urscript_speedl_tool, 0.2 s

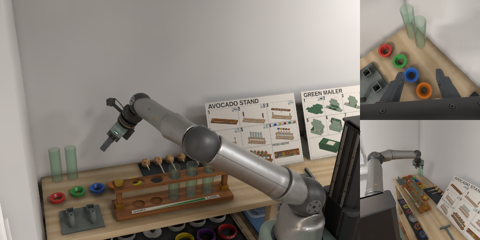R -239 790 1360, -56 81 18, 30 -1 95, 55. Base. Camera 985, 1 45 89, 100 -3 0

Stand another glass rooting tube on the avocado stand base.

speedl(in_tool([0.173, 0.005, 0.155, -0.07, 0.10, 0.10]), a=5)
rq_move(127)
set_base([0.000, 0.000, 0.00])
